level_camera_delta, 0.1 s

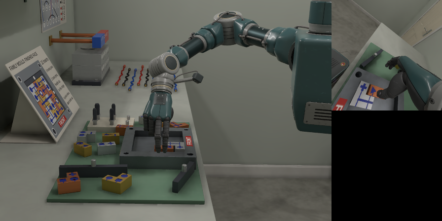R 3 439 1160, 1 100 1, -12 1 -99, 77, tips 15 1 124, 24 92 125, 6 93 126, -10 40 66, -21 39 59. Base. Camera 1382, 1 29 96, 100 -2 0

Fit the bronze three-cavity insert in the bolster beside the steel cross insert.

R461500456500513501500t500500500i500500500m500500500r500500500l500500500 B500500500
